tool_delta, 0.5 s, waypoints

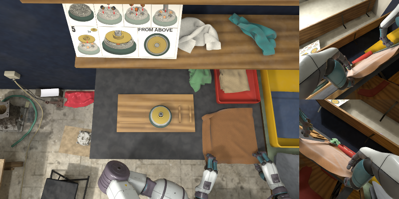R 578 1189 -21, -7 86 51, -12 -51 85, 31, tips 21 31 153, 30 84 154, 6 83 154. L 322 1183 -28, 19 65 73, -17 76 -63, 33, tips 21 -31 153, 30 -83 155, 6 -85 154. Base. Camera 1209, 0 97 26, 100 0 0

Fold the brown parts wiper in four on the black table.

R500493500500500500487t500506500i500492500m500493500 L501507500500500500485t500493500i500508500m500509500 B500500500
